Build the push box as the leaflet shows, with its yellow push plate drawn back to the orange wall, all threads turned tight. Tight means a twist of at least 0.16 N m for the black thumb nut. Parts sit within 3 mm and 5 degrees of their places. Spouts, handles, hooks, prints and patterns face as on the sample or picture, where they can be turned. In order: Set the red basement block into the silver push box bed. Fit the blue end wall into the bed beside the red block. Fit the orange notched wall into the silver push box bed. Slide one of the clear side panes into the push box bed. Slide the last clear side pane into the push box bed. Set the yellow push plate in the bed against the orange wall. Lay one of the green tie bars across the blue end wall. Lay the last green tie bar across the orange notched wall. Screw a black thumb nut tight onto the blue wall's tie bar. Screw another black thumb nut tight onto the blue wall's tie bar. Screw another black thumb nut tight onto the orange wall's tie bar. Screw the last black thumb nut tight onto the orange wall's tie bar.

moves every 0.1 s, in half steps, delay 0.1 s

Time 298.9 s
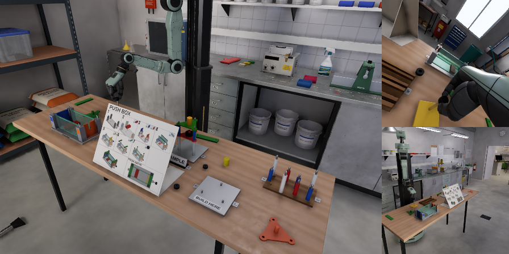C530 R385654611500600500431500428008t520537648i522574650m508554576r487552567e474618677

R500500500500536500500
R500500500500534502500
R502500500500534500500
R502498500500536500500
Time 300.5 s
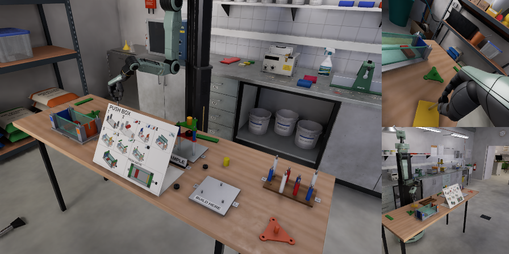C530 R385654611500600500405500530008t520537648i522574650m508554576r487552567e468618671

R500502500500514500500
R500506502
R500504500500502500500
hold
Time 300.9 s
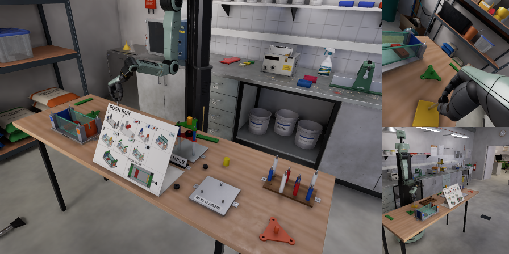C530 R385655611499600500407499537008t520537648i522574650m508554576r487552567e467618670

R500500500
hold
Rt503517495i502484495
R502498500500500498500t501506499i500495499
Rt500499500i500501500
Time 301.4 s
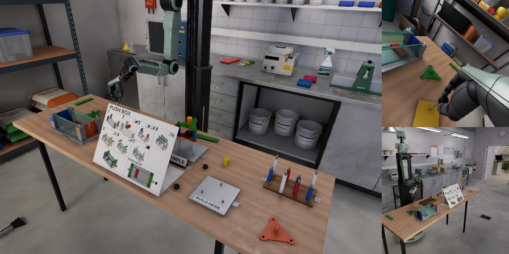C530 R385655611499600500407500537008t520537648i522574650m508554576r487552567e466618670

R500498500
Rt500499500
R500496500i500500499
R500496500500498500500t500497500i500502500
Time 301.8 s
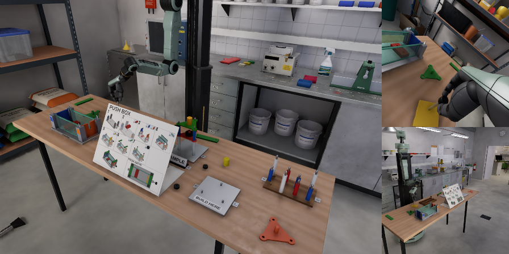C530 R385655611500600500407500537011t520535649i522576650m508554576r487552567e466618670

R500498500500492500500t500493500i499507500m500499504r500498503
R500500502500486500500t500492500i498509500m500498508r500497507
R500500502500478500500t500495500i498506500m500498509r500497508
R500500500500470500500m500499508r500499507
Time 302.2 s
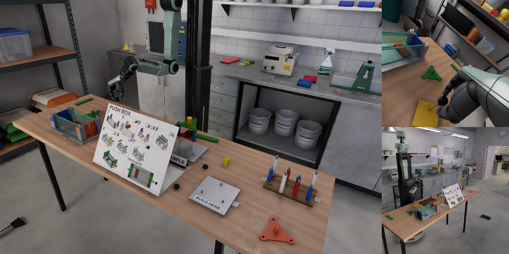C530 R385655611500600500404500529021t520528649i520584650m508552581r487549572e468618672

R500500500500466500500m500500503r500500505
R500500500500464500500m500500503r500500504
R500500500500464500500m500500503
R500502500500464500500
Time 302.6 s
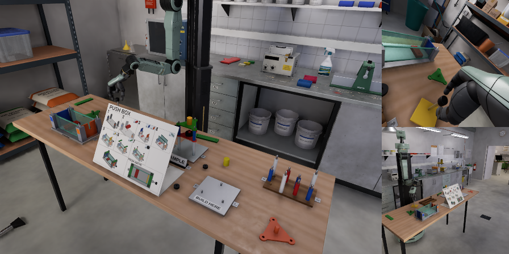C530 R385655611500600501400500502022t520527649i520585650m508552587r487548579e472618676

R500500500498464502500m500501502
R500500500498464500500
R500500500498464500500
R500500500500464500500
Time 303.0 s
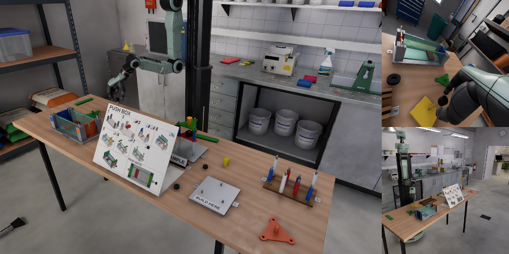C530 R385655611500600500403500478022t520527649i520585650m508552589r487548580e474618679

R500500502500464500500
R500500500500464500500
R500502500500464500500
R500500500498464500500
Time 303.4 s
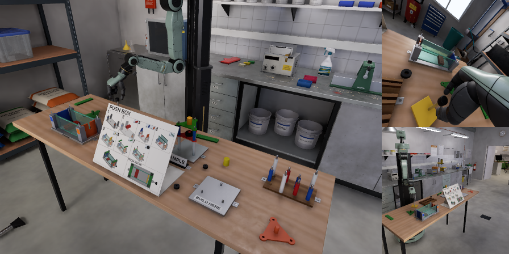C530 R385655611500600501414500448023t520527649i520585650m508552590r487548580e476618679

R500500500498464500500
R500500500500464500500
R500500500500464500500
R498500500500464500500
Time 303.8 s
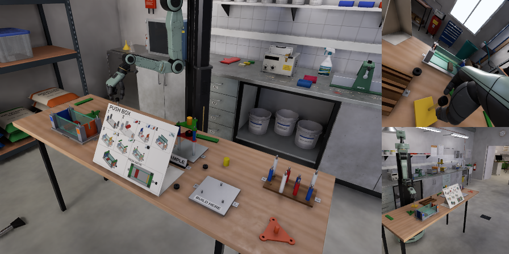C530 R385655611500600500430500429023t520527649i520585650m508552590r487548580e475618678

R498502500500464500500
R500502500500464498500
R500500500500464498500
R500500500500464500500
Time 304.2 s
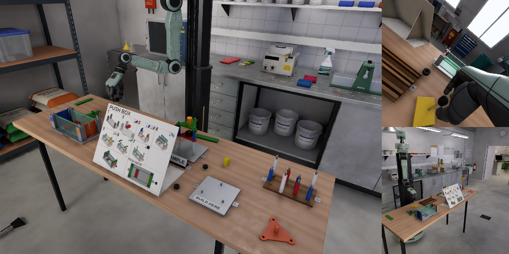C530 R385655611500600500456500410023t520527649i520585650m508552590r487548580e469618674

R500500500500464500500
R500500500500466500500
R498500502500468500500
R498500502500470498500
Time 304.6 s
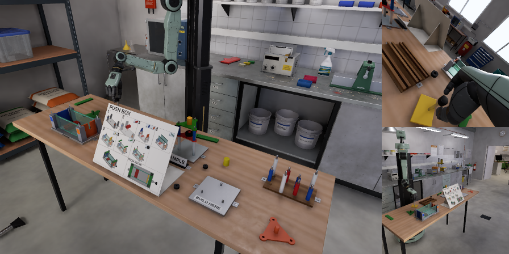C530 R385655611499600500481500402023t520527649i520585650m508552590r487548580e463618672

R500500500500476498500
R500500500500484500500
hold
R500500500500498500500
